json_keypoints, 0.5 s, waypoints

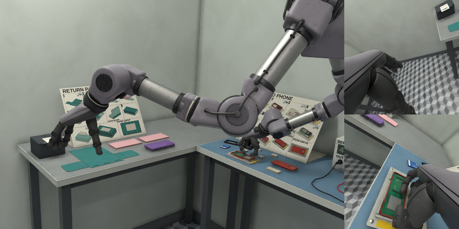R 249 -387 23, 3 7 -100, 78 -63 -2, 15, tips 16 26 108, 23 67 110, 5 44 74, -11 40 66, -27 38 59. L 592 425 266, 0 0 -100, -100 0 0, 96, tips 15 12 123, 26 -105 124, 5 -106 125, -16 -106 122, -40 -102 103. Base. Camera 45 1195 607, 34 -91 -25, -93 -36 4
{"right": {"points": [244.5, -395.8, 142.7, 235.0, -375.8, 23.4, 262.1, -397.8, 22.7], "thumb": [15.7, 25.5, 108.3], "index": [22.7, 67.2, 109.9], "middle": [5.0, 43.6, 73.9], "ring": [-11.3, 40.2, 65.7], "little": [-27.0, 37.6, 59.2]}, "left": {"points": [592.0, 425.1, 386.0, 534.0, 425.1, 266.0, 650.0, 425.3, 266.0], "thumb": [15.0, 12.0, 123.1], "index": [25.9, -105.4, 124.4], "middle": [5.0, -106.2, 125.3], "ring": [-16.1, -106.3, 121.7], "little": [-39.7, -102.0, 103.2]}, "base": [0.0, 0.0, 0.000]}

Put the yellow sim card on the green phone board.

{"right": {"points": [270.8, -517.0, 145.5, 264.1, -496.1, 26.3, 289.5, -520.1, 25.8], "thumb": [15.8, 25.6, 108.3], "index": [22.6, 67.4, 109.8], "middle": [5.0, 43.6, 74.0], "ring": [-11.5, 40.1, 65.2], "little": [-27.4, 37.6, 58.6]}, "left": {"points": [592.2, 424.8, 386.1, 534.2, 424.8, 266.0, 650.2, 424.9, 266.1], "thumb": [15.0, 11.9, 123.1]}, "base": [-0.3, -0.1, 0.000]}
